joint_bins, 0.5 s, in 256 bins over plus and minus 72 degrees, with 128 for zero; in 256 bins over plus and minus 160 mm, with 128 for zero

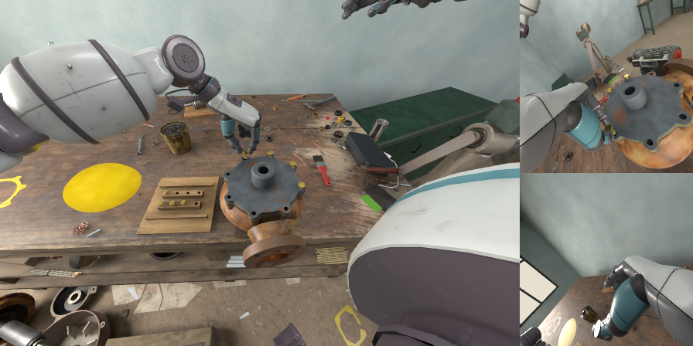R joints 33 137 -50 88 -134 -66 -34, 547 -679 507, 31 87 -38, 94 -34 -2, 84, tips 21 6 153, 30 110 155, 6 110 155. L joints 117 10 -85 94 115 -66 -47, 546 -264 221, 0 -3 -100, 59 80 -3, 3, tips 21 -41 153, 24 -73 155, 9 -56 79. Torso joints 427. Base. Head -38 48. Camera 202 -49 558, 52 -42 -74, -62 -78 0

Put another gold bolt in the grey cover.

128 128 128 128 128 128 128 179 128 128 128 128 128 128 128 128 128 127 128 128 128 127 128 128 0 128 128 128 128 128 128 128 128 128 128 128 128 128 128 128
